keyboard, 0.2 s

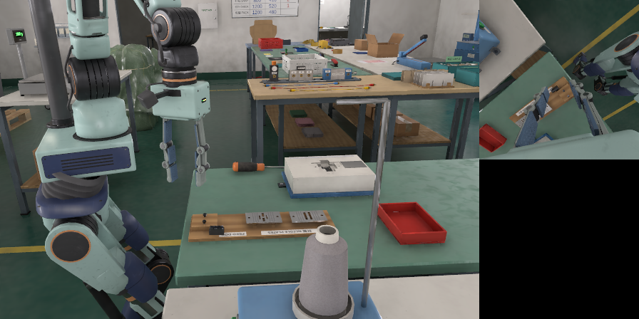R -116 302 718, -1 100 0, -93 -1 35, 52. Base. Camera 480, -1 36 93, 100 2 0

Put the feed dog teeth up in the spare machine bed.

> d18 f43 w18 q8
